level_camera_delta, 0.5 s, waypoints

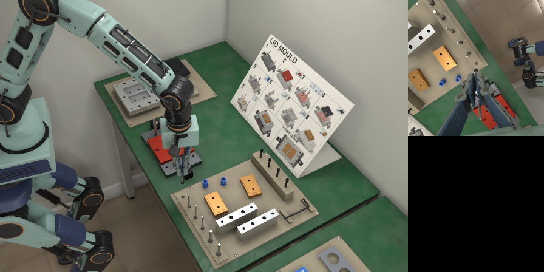R -53 914 725, 1 100 -1, -99 1 -16, 3. Base. Camera 1059, 1 73 68, 100 -1 0

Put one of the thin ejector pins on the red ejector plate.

R489466558500500501497
